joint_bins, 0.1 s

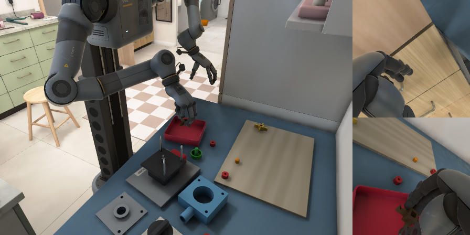R joints 5 47 -48 132 -4 -92 83, 433 -178 76, 0 -1 -100, 92 -40 0, 28, tips 16 25 123, 26 69 124, 6 69 125, -14 43 56. L joints 15 92 -52 141 -162 53 -97, 345 236 46, 0 0 -100, -100 0 0, 96, tips 17 13 122, 29 -106 123, 6 -107 125, -18 -107 121. Torso joints 767. Camera 727 -861 580, -36 75 -56, 90 44 1

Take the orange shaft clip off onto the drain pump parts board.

129 126 126 126 127 129 129 34 128 128 128 128 128 128 128 128 128 128 128 128 128 128 128 128 128 128 128 255 128 128 128 128 128 128 128 128 128 128 128 128 128
